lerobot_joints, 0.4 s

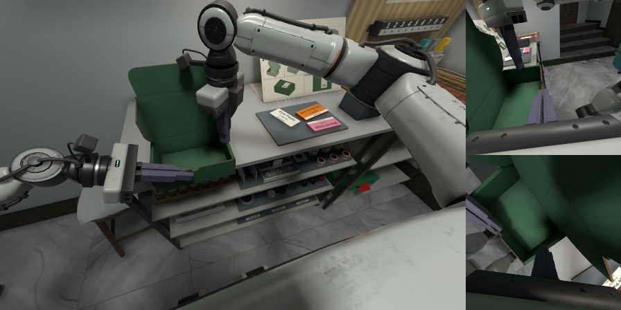R joints 92 27 -79 91 92 -102 21, 477 -108 84, 0 0 -100, 69 -73 0, 0. L joints 77 55 -92 112 -47 37 -66, 408 14 53, -2 -89 -46, -100 2 0, 3. Torso joints 220. Base. Head -18 49. Camera 142 -24 406, 62 -20 -75, -31 -95 0
{"right_j1.pos": 92.3, "right_j2.pos": 27.1, "right_j3.pos": -79.3, "right_j4.pos": 91.3, "right_j5.pos": 92.5, "right_j6.pos": -101.7, "right_j7.pos": 21.2, "right_grip.pos": 0, "left_j1.pos": 76.8, "left_j2.pos": 54.9, "left_j3.pos": -91.5, "left_j4.pos": 111.8, "left_j5.pos": -46.7, "left_j6.pos": 36.6, "left_j7.pos": -65.7, "left_grip.pos": 2, "t1.pos": 220.2, "forward.pos": 0.0, "left.pos": 0.0, "turn_left.pos": 0.0, "pan.pos": -17.9, "tilt.pos": 49.1}

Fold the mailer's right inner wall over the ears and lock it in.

{"right_j1.pos": 97.0, "right_j2.pos": 32.0, "right_j3.pos": -80.6, "right_j4.pos": 91.7, "right_j5.pos": 96.5, "right_j6.pos": -103.3, "right_j7.pos": 6.7, "right_grip.pos": 31, "left_j1.pos": 76.4, "left_j2.pos": 54.9, "left_j3.pos": -91.3, "left_j4.pos": 111.6, "left_j5.pos": -46.2, "left_j6.pos": 36.6, "left_j7.pos": -66.2, "left_grip.pos": 0, "t1.pos": 221.4, "forward.pos": 0.0, "left.pos": 0.0, "turn_left.pos": 0.0, "pan.pos": -17.9, "tilt.pos": 49.1}
